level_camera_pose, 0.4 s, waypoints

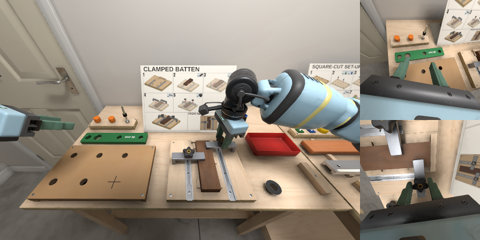R 152 337 285, 0 100 1, -17 -1 99, 39. L -346 232 262, 26 70 66, 93 0 -37, 52. Base. Head 0 40. Camera 420, 0 64 77, 100 0 0
R538584321500600501483499599039 L413558315526570566593500463052 B500500500 E500500

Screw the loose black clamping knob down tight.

R538584322500600501484499599049
